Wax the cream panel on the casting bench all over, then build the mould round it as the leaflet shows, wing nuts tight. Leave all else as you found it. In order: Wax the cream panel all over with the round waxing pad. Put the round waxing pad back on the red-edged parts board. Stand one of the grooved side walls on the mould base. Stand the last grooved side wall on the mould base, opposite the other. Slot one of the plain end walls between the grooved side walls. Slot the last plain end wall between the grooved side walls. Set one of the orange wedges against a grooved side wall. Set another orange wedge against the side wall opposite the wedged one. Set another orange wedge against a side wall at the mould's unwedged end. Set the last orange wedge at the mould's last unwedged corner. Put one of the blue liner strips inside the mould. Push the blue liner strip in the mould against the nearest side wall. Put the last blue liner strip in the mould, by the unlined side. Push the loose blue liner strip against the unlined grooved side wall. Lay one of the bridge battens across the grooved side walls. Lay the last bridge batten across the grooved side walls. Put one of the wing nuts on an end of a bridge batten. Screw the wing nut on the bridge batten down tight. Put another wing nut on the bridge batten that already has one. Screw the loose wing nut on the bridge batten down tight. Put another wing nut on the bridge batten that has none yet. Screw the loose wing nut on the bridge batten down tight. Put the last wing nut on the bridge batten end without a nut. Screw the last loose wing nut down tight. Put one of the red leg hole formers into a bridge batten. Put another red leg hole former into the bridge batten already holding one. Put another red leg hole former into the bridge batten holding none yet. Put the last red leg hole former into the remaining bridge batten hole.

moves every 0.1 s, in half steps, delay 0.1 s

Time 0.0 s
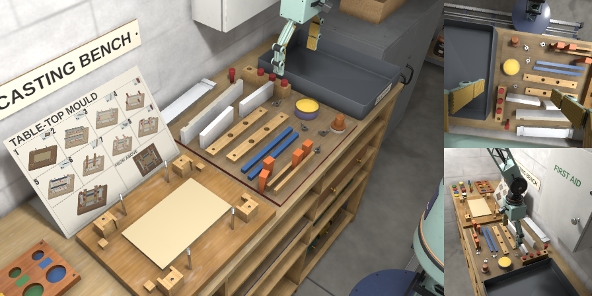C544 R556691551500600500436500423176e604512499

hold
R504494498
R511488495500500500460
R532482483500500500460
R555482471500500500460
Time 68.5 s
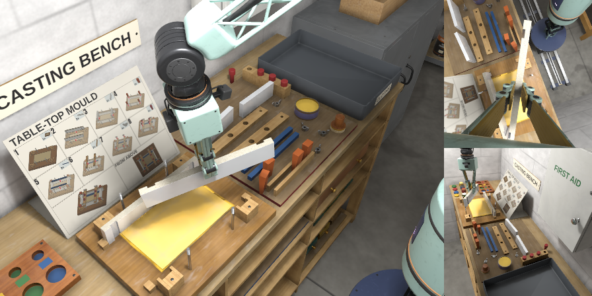C544 R489686430511599513540508409017e579539426

R490508463487464506500
R490510463487464509500
R490514463487466509500
R493518467488470507500
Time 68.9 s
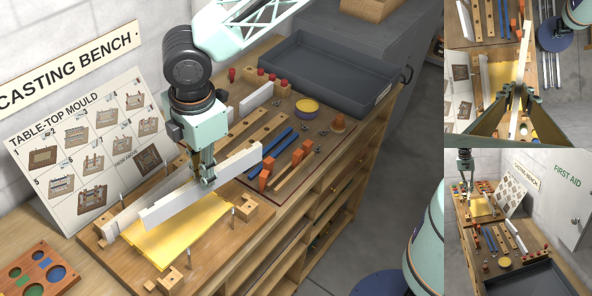C544 R487688422504600506562502422017e581538425

R493524470492476505500
R495534475495486504500
R496542481
R498542489
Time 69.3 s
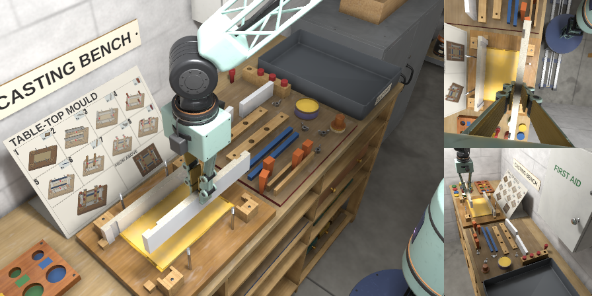C544 R485693416500600501575501434017e580538424

R498532496
R500522500
R500512500
R502504501
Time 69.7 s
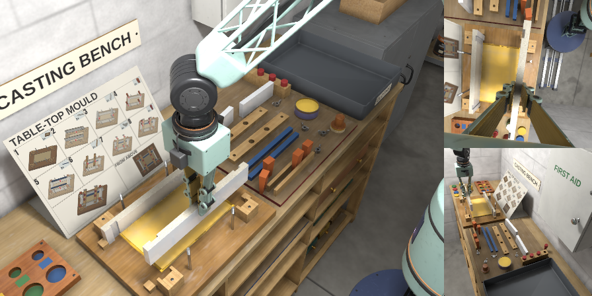C544 R485700415500600500575500434017e576541423

hold
hold
hold
R500510500499500497500
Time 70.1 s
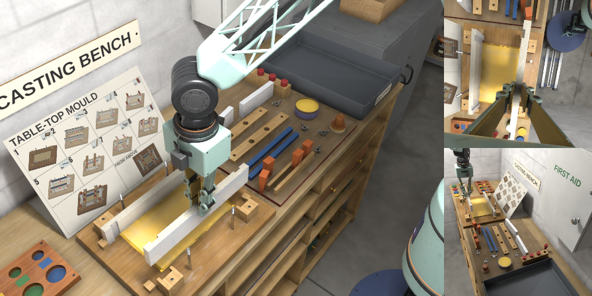C544 R485701415499600500575501434017e576541423

R500524500
R498542499498500499500
R500552500496500502500
R500558500
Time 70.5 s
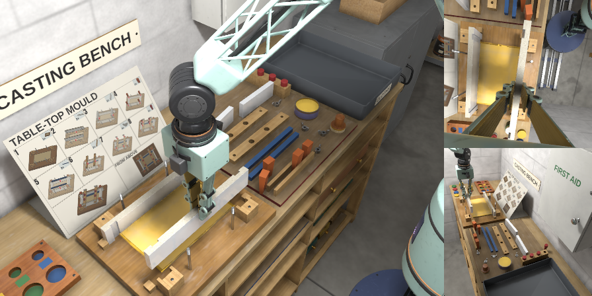C544 R485706415501600500575499434017e573543423

R500556500497500505500
R500544500
R502534501498500503500
R502520501
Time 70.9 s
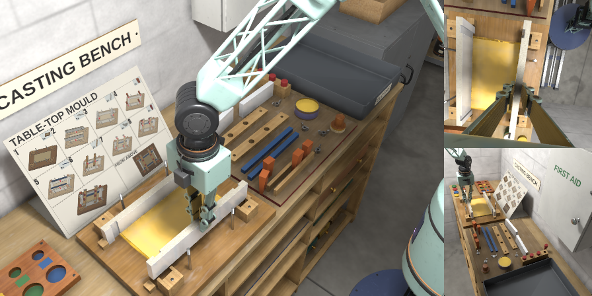C544 R485718415498600498575500434017e568547423

R502516501
R503512502
R504508505
R502508504501500498500
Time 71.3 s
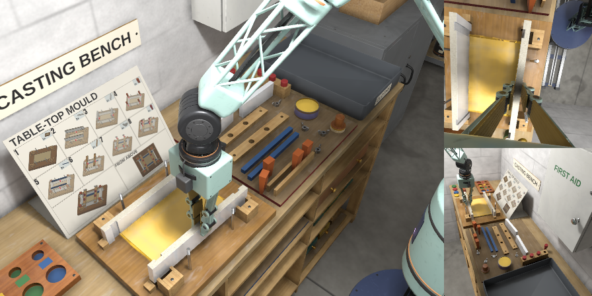C544 R485721415498600497575500434017e566549424

R500512500502500497500
R498518496506500494500
R496520495505500496500
R498512496
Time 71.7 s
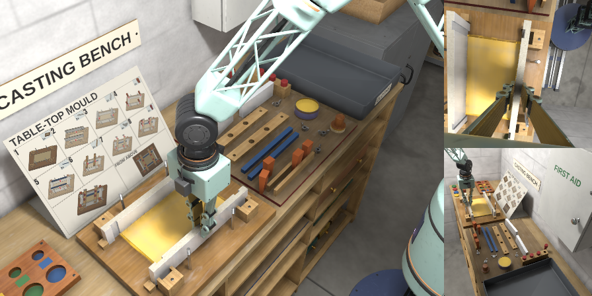C544 R485724415501600499575499434017e563551423

hold
R500502500500500500500
hold
hold
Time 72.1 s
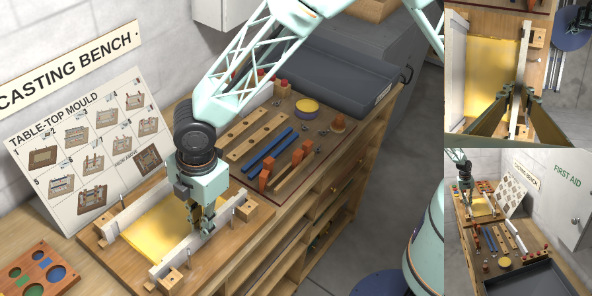C544 R485725415501600500575499434017e562552422

R500502500500500500511
hold
hold
hold
R500498500
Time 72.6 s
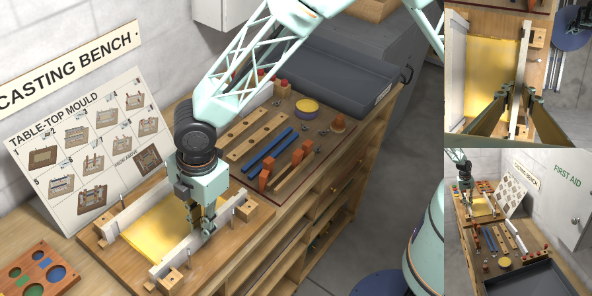C544 R485726415501600500575499434029e562552422

R500488500
R500476500
R500460504
R500452514
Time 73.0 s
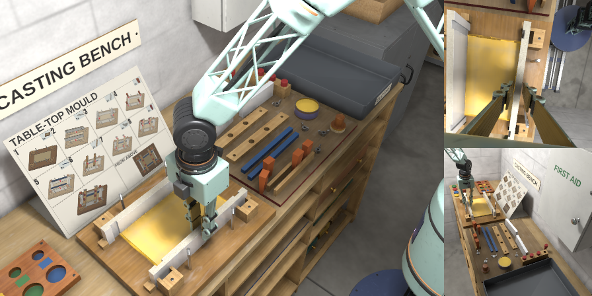C544 R485723415501600500575499434028e563551422

R503454540
R504464567500498500503
R507474593500496500500
R509478605501496498500
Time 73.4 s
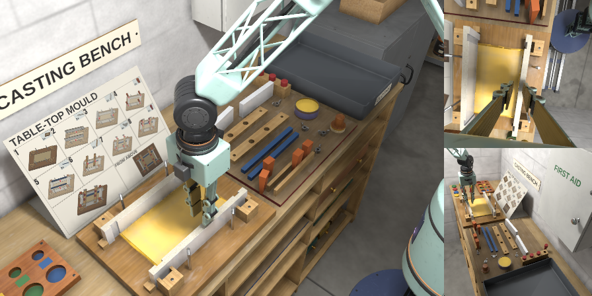C544 R486715422500600500575500434028e569546427

R509486612501496498500
R506490613501496498500
R509490615503496499500
R508492614503496499500
